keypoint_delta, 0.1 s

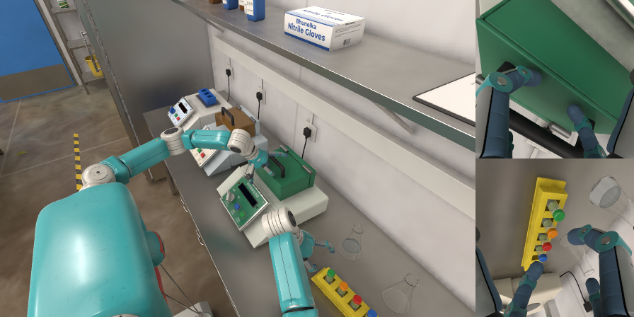R 171 745 407, 48 88 5, 87 -48 4, 126, tips 0 -95 109, 26 0 123, 0 62 123, -26 0 123. L 85 736 788, 55 82 18, -78 57 -26, 126, tips 0 94 110, 27 0 123, 0 -83 118, -28 0 123. Camera 940, -4 65 76, 100 6 0

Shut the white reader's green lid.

R500500500i501500500m500500501r500500500 L500503501499500499499502499t500500500i503500499m500500500r497500501
